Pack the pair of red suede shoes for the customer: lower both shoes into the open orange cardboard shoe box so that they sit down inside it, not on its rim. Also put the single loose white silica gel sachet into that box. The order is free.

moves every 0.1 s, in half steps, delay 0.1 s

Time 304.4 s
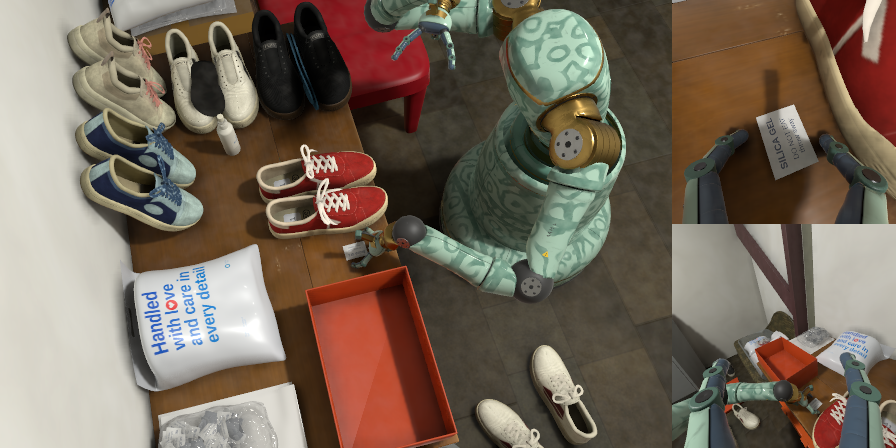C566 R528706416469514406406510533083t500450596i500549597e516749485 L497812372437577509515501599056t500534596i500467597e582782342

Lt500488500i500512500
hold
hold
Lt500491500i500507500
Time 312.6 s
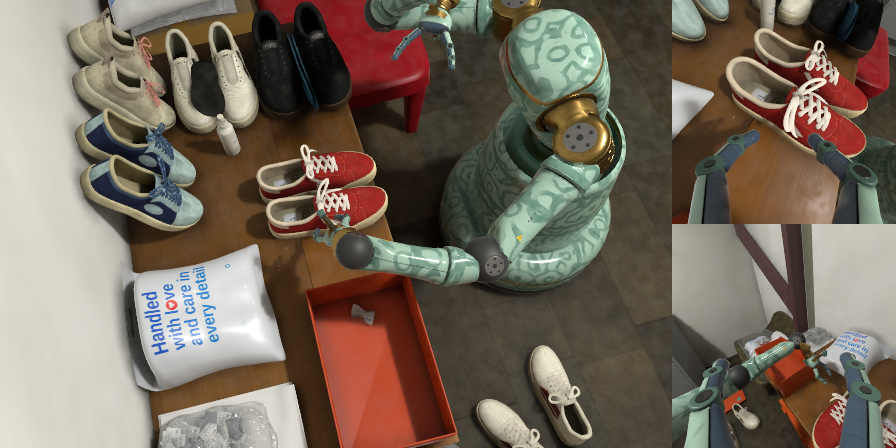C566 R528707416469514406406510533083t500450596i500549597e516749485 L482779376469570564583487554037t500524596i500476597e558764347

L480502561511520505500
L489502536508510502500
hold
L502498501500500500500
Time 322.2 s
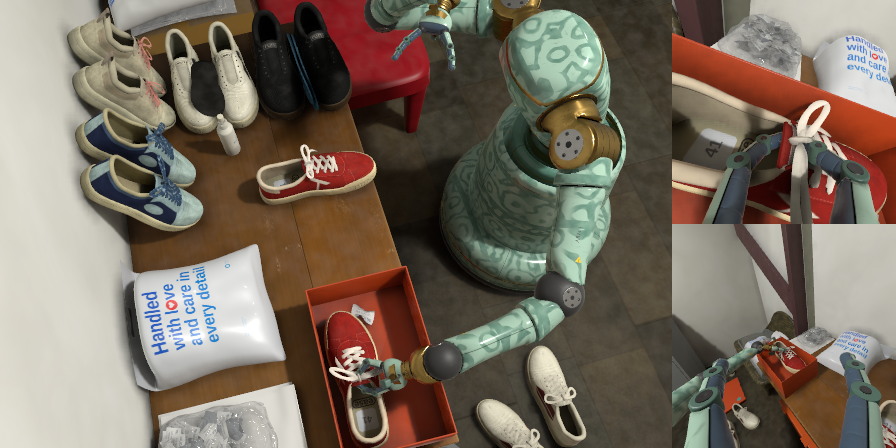C566 R528707416469514406406510533083t500450596i500549597e516749485 L498790296414550486469473591007t500516595i500498596e590769332

L500510500t500475485i500529475
Lt500490497i500512494
Lt500501500i500499500
Lt500503500i500498500
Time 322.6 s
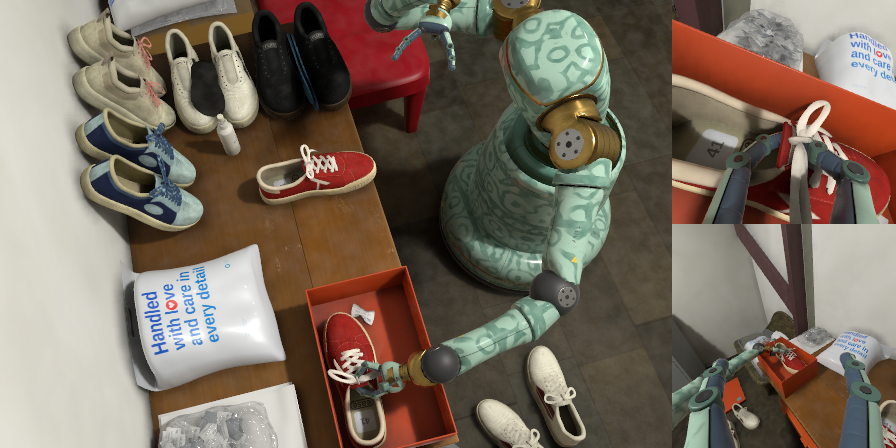C566 R528707416469514406406510533083t500450596i500549597e516749485 L497793295414550487469472591008t500516595i500497596e589770333

Lt500505500i500497499
Lt500511500i500483499
Lt500513501i500480499
Lt500507501i500485500
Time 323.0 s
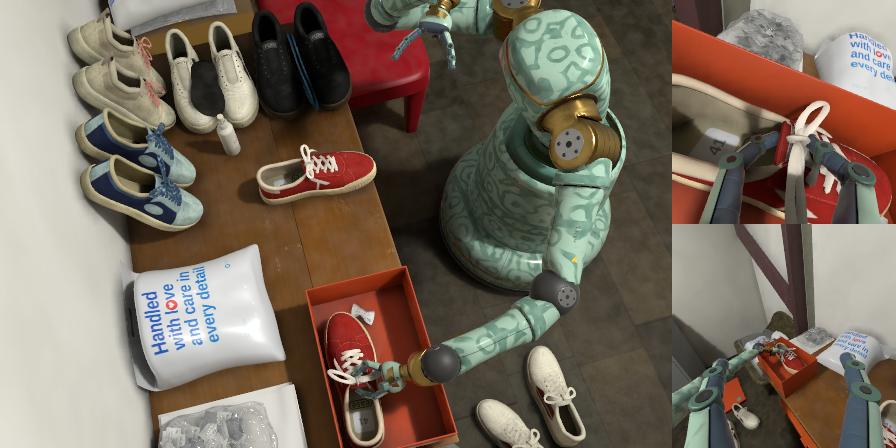C566 R528707416469514406406510533083t500450596i500549597e516749485 L497793295414550487469472591020t500522595i500491596e589770333

Lt500498500i500494500
Lt500492500i500500501
hold
hold
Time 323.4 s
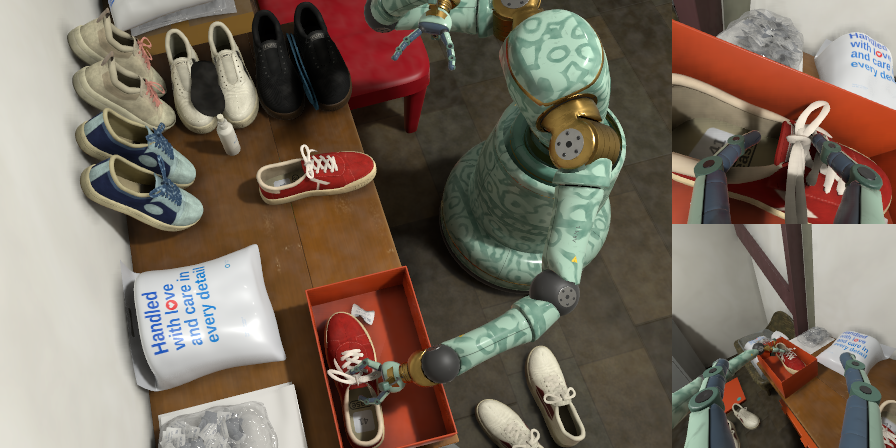C566 R528707416469514406406510533083t500450596i500549597e516749485 L497793295414550487469472591038t500526596i500477596e589770333

Li500501500
L501496502
L505484503
L511470505
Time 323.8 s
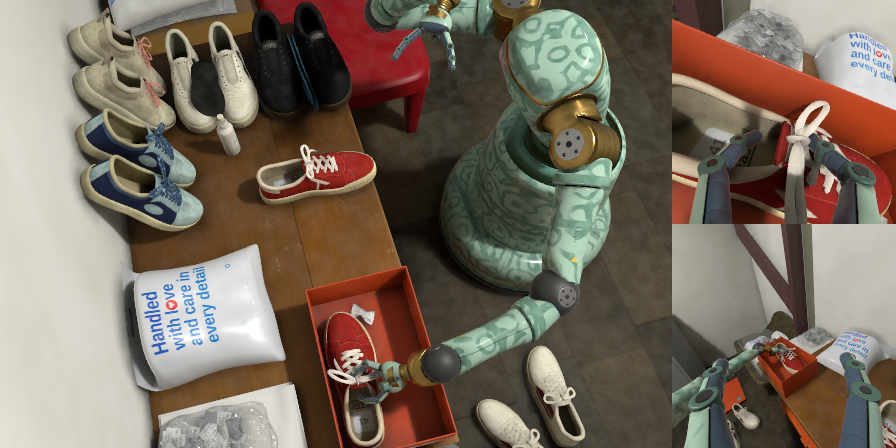C566 R528707416469514406406510533083t500450596i500549597e516749485 L497792295414550487469472591033t500522596i500478597e589770333

L514454508
L514444518500504500500t500502500i500498500
L502450540498512499500
L486462561496518499500
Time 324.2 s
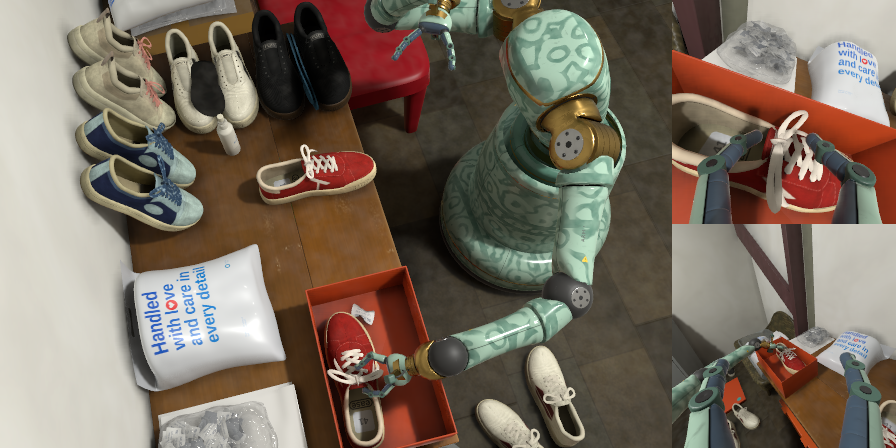C566 R528707416469514406406510533083t500450596i500549597e516749485 L499784297414550488470472591033t500522596i500478597e593766330

L477478575495524497500
L470490585495528497500
L466494592494530498500
L465496596495530497500
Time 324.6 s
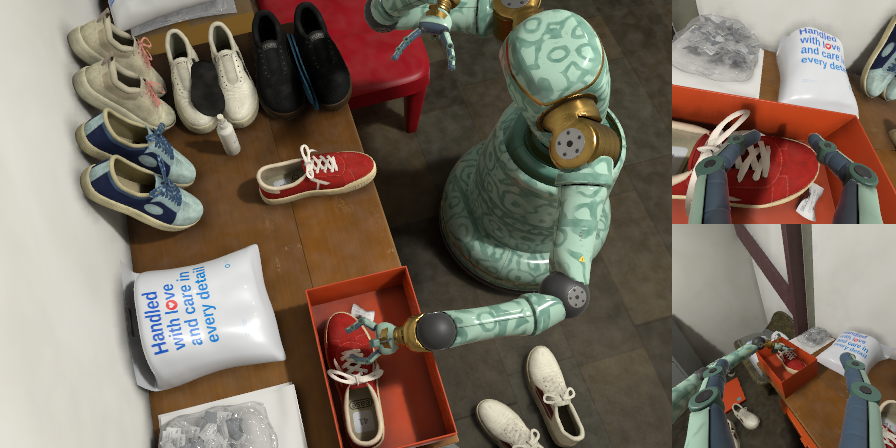C566 R528707416469514406406510533083t500450596i500549597e516749485 L493779315415552503489476596036t500524596i500476597e592766330

L467496597495532497500
L469496597495532497500
L471496598495532497500
L473498596495532497500
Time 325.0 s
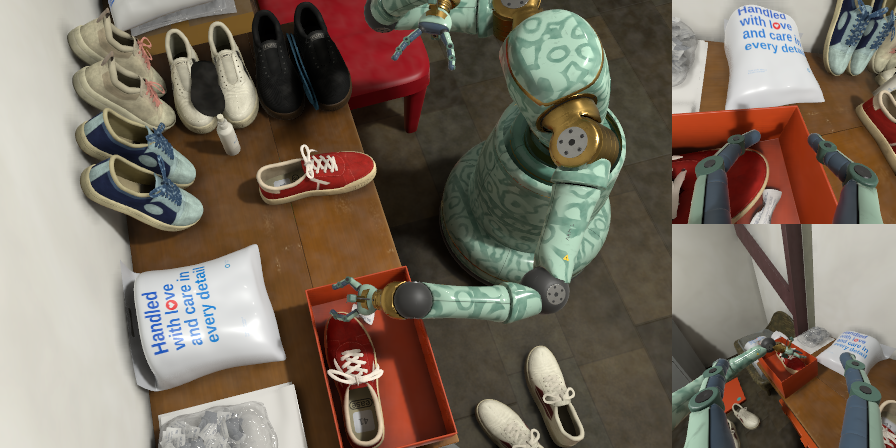C566 R528707416469514406406510533083t500450596i500549597e516749485 L486779336419555521511480597036t500524596i500476597e584768333

L473498596495532497500
L475496595495532497500
L478496593493534496500
L480498594493534496500
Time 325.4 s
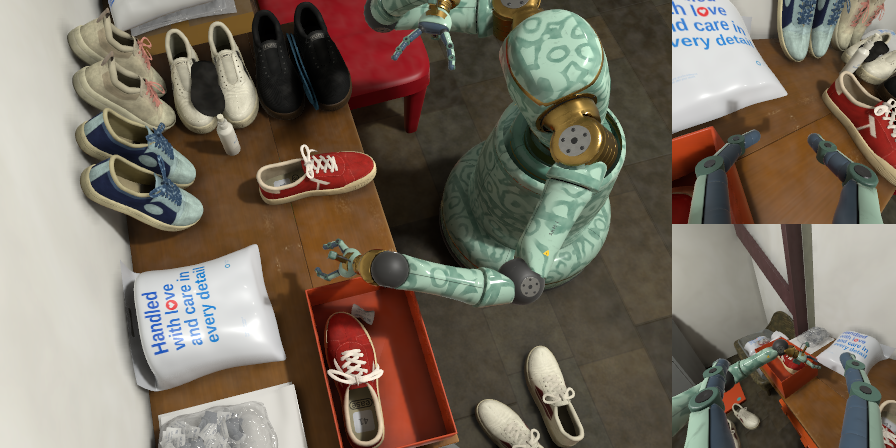C566 R528707416469514406406510533083t500450596i500549597e516749485 L480779357428558537534483592036t500524596i500476597e574770338

L482500594495532497500
L482498593495532497500
L486498587495534497500
L486498585495534497500
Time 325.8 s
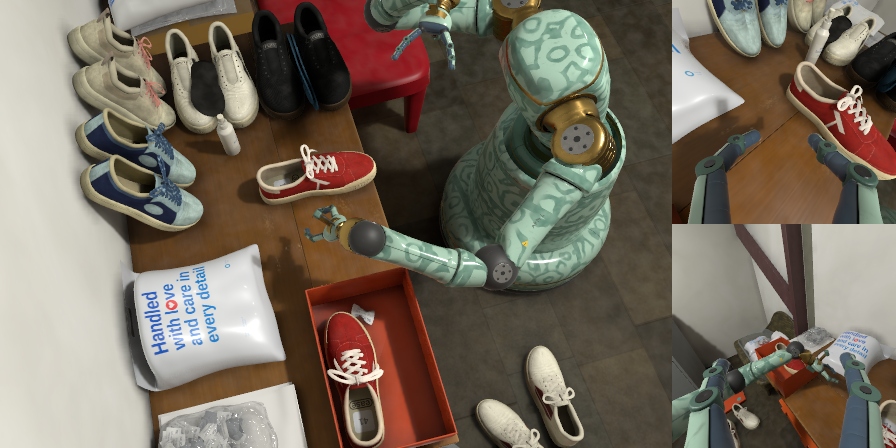C566 R528707416469514406406510533083t500450596i500549597e516749485 L476779378441562551556486581036t500524596i500476597e563769345

L489498584493532496500
L489498584492532498500
L489498582495534497500
L492500579495532497500
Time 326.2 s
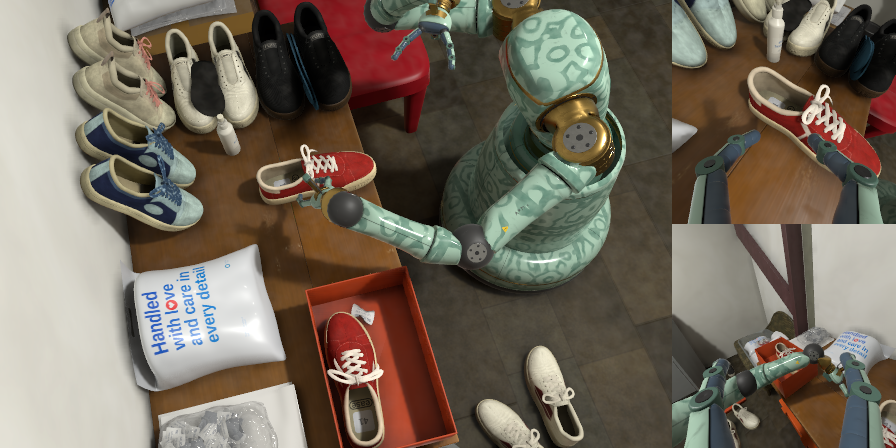C566 R528707416469514406406510533083t500450596i500549597e516749485 L473779394455566560573488568036t500524596i500476597e553767355

L493498568495528497500
L494498556495524497500
L500498533498516499500
L503498511500506500500
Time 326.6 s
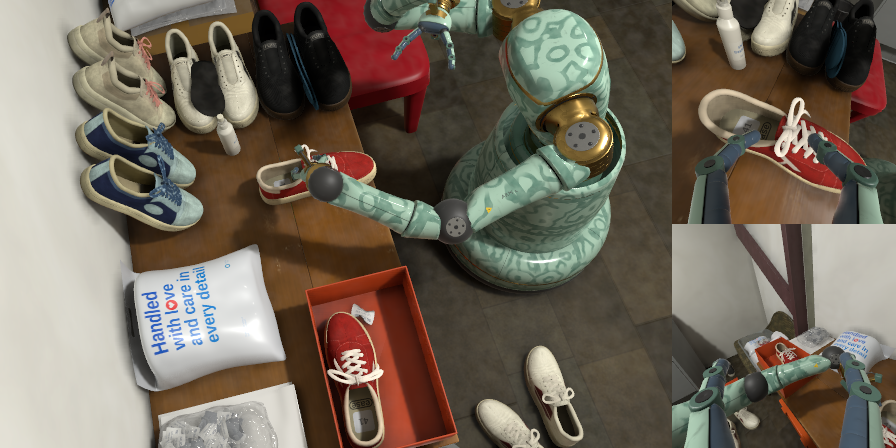C566 R528707416469514406406511533083t500450596i500549597e516749485 L471780410472570566586488549036t500524596i500476597e544762366

hold
hold
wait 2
L503498497
hold
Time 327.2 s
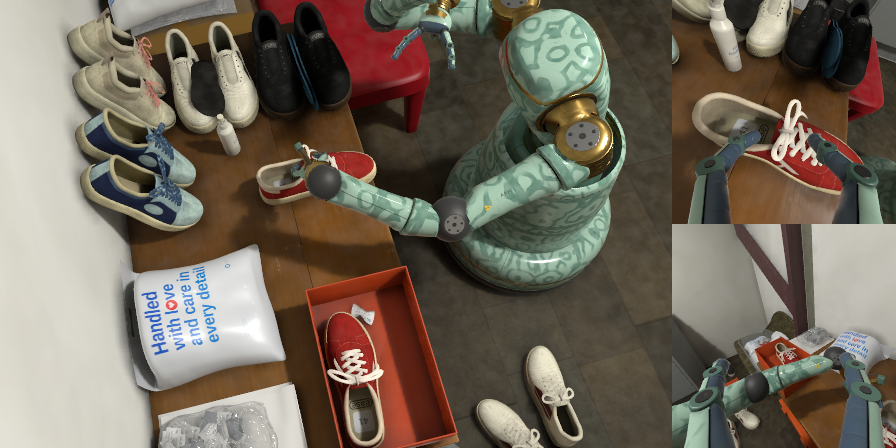C566 R528707416469514406406510533083t500450596i500549597e516749485 L471780411472570566587488548036t500524596i500476597e544762367

hold
L502500499
hold
hold
hold
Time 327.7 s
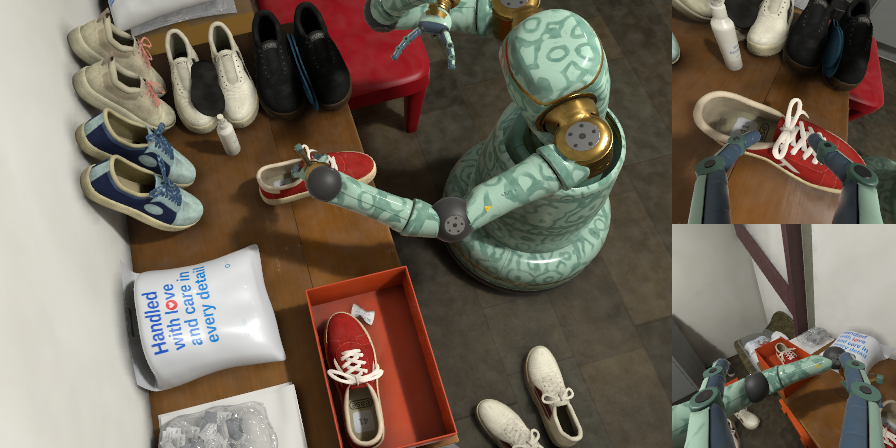C566 R528707416469514406406510533083t500450596i500549597e516749485 L471780410472570566587488548036t500524596i500476597e544762367

L500510506
L499526512
L496536515
L496540515
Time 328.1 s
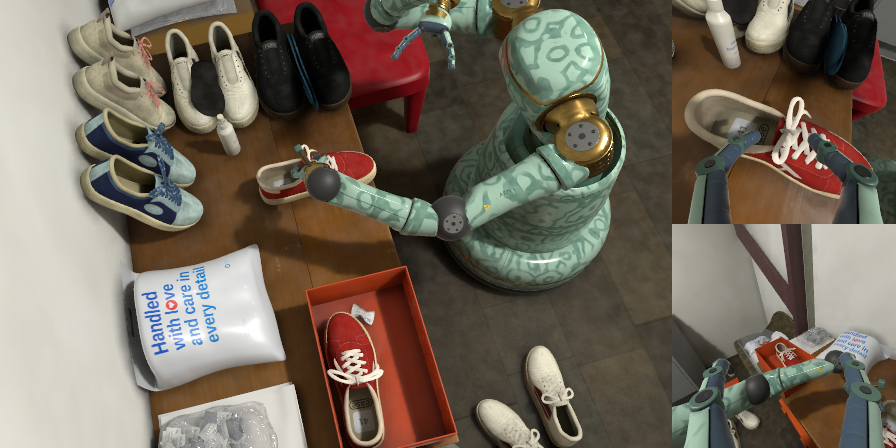C566 R528707416469514406406510533083t500450596i500549597e516749485 L471784412472570566587488548036t500524596i500476597e544763368

L496538515
L497532512
L499524510
L500516506
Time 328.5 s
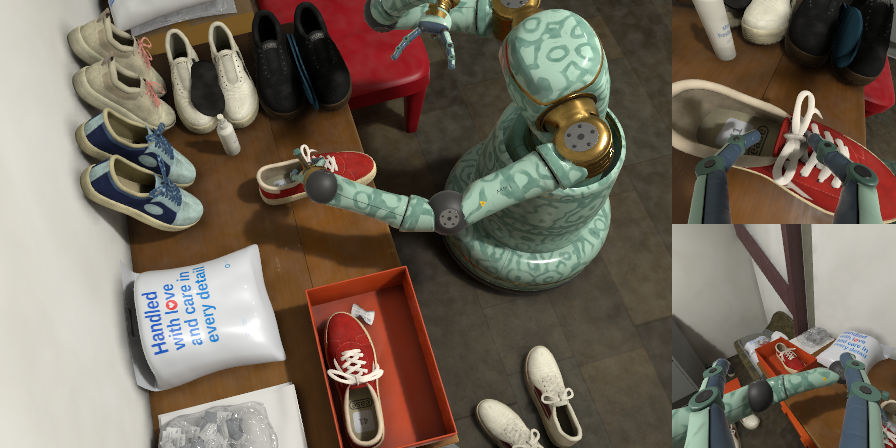C566 R528707416469514406406511533083t500450596i500549597e516749485 L469792415473570566587488548036t500524596i500476597e543766372

L501506504
hold
hold
L504498499t500495500i500505500
hold
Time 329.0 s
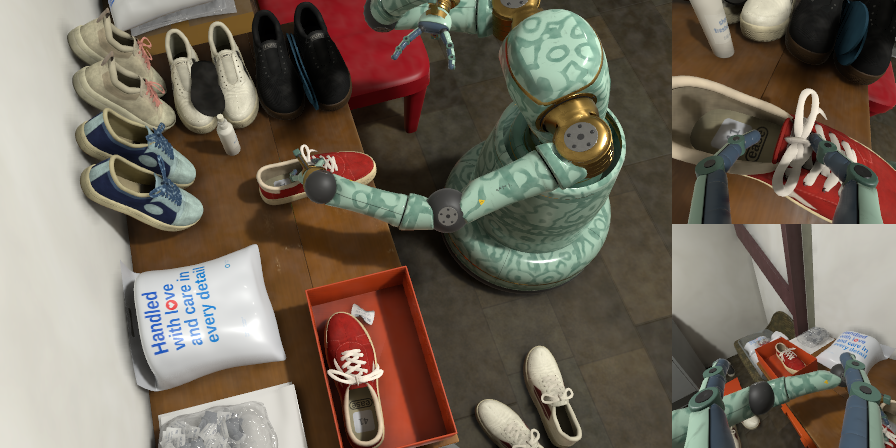C566 R528707416469514406406510533083t500450596i500549597e516749485 L469794415472570566587488548037t500524596i500476597e543766374

Lt500495500i500505500
Lt500495500i500505500
Lt500495500i500506500
Lt500495500
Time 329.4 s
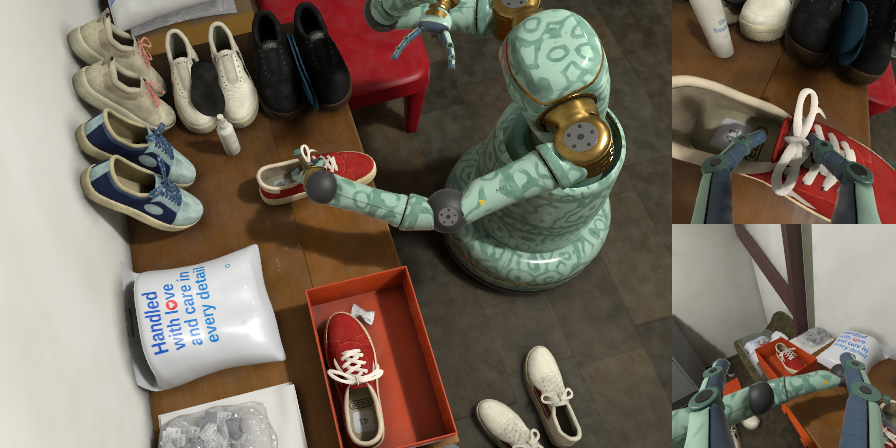C566 R528707416469514406406510533083t500450596i500549597e516749485 L469794415472569566587488548029t500521597i500482597e543767374

Lt500499500i500506500
Li500506500
Li500506500
Li500506500
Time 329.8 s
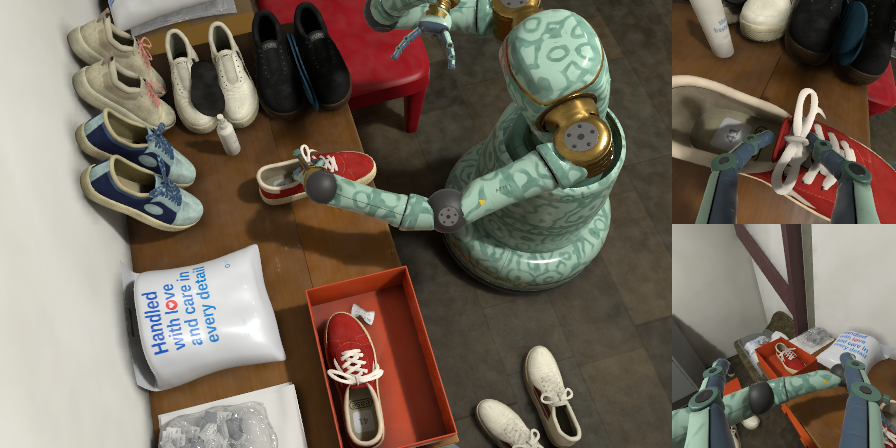C566 R528707416469514406406511533083t500450596i500549597e516749485 L469794415472569566587488548023t500522597i500488597e543766374

Li500506500
Lt500499499i500506499
Lt500498499
Lt500489497i500512493
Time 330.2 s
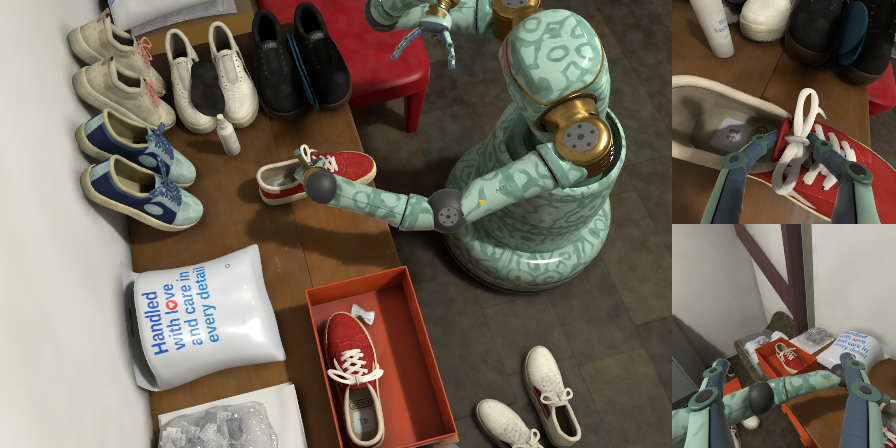C566 R528707416469514406406511533083t500450596i500549597e516749485 L469794415472570566587488548017t500522596i500494597e543766374

Lt500488497i500513493
L502490501t500487497i500514492
L502482499t500487497i500515492
L504468499t500489497i500518489
L504456501t500488497i500520488
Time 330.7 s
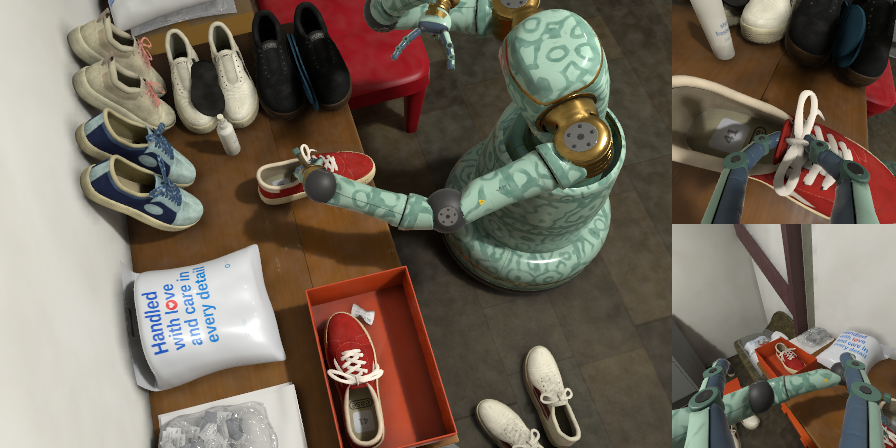C566 R528707416469514406406511533083t500450596i500549597e516749485 L469792415473570566587488548010t500517596i500496597e543766373

L504448501t500487496i500521487
L504442499t500485494i500520487
L502444499t500483493
L502452499t500481492i500520486
